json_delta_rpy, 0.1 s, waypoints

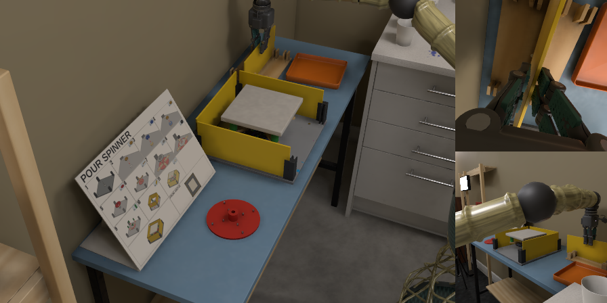R 945 -455 101, 0 0 -100, -100 4 0, 14. Base. Camera 331 1327 1173, 30 -71 -64, -92 -38 -1

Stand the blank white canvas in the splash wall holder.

{"arm": {"position": {"x": 1.1, "y": -0.1, "z": 0.1}, "rotation": {"roll": -0.1, "pitch": 0.4, "yaw": -0.1}, "grip": 0.11}, "base": {"forward": -0.2, "left": 0.0, "turn_left": 0.0}}
